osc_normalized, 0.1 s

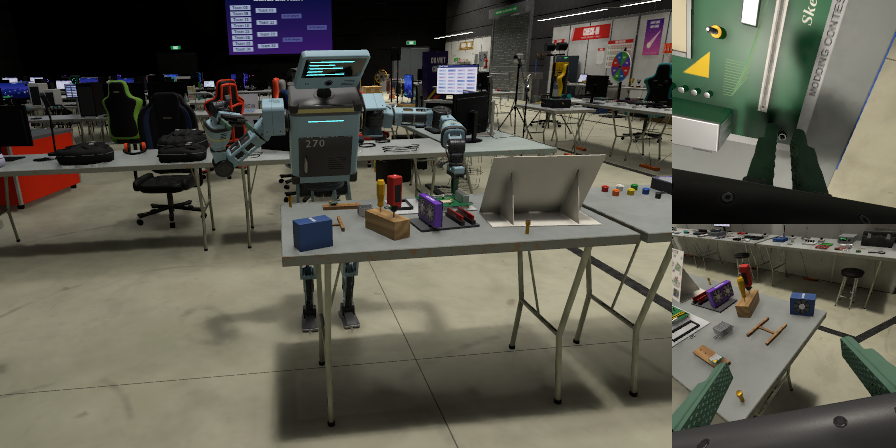R 319 -388 356, 78 50 -36, 59 -79 18, 110. L 381 567 39, 0 1 -100, -100 1 0, 15. Base. Camera 2559 -238 611, -95 11 -30, 12 99 -2

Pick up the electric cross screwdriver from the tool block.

[0.000, 0.000, 0.000, 0.000, 0.000, 0.000, -1.00, 0.000, 0.000, 0.050, 0.000, 0.000, 0.000, 0.73, 0.000, 0.000, 0.000]
